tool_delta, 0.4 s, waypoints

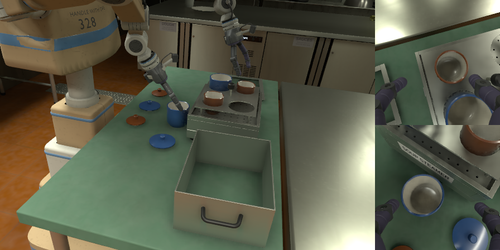R -24 426 920, 49 85 17, 33 0 -94, 112, tips 0 -65 146, 0 64 147. L 228 345 1049, 39 90 -22, -48 0 -88, 91, tips 0 55 146, 0 -53 146. Base. Camera 1343, 3 50 87, 100 -6 0

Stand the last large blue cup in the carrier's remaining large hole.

R509471531512513483501t500500500i500500500 L433427473503499495499t500499500i500500500 B500500500
